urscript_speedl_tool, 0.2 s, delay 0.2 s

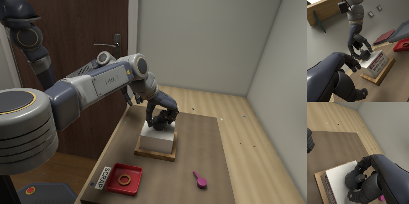R 53 385 546, 0 100 -1, 89 0 45, 54, tips 15 12 125, 24 81 125, 6 81 125, -10 40 65, -22 40 58. L -43 389 676, 41 82 -40, -58 57 58, 51, tips 14 -14 124, 24 -79 125, 6 -79 125, -10 -40 66, -21 -39 59. Base. Camera 514, 4 49 87, 100 -8 0

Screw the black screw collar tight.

speedl(in_tool([0.000, -0.001, -0.001, 0.02, -0.01, -1.47]), a=5) # right
rq_move(113) # right
set_thumb([0.000, 0.000, 0.000]) # right
set_index([0.000, 0.000, 0.000]) # right
set_middle([0.000, 0.000, 0.000]) # right
set_ring([0.000, 0.000, 0.000]) # right
set_little([0.000, -0.005, 0.006]) # right
speedl(in_tool([0.000, 0.000, 0.000, 0.00, 0.00, 0.00]), a=5) # left
rq_move(120) # left
set_thumb([0.000, 0.000, 0.000]) # left
set_index([0.000, 0.000, 0.000]) # left
set_middle([0.000, 0.000, 0.000]) # left
set_ring([0.000, 0.000, 0.000]) # left
set_little([0.000, 0.000, 0.000]) # left
set_base([0.000, 0.000, 0.00])
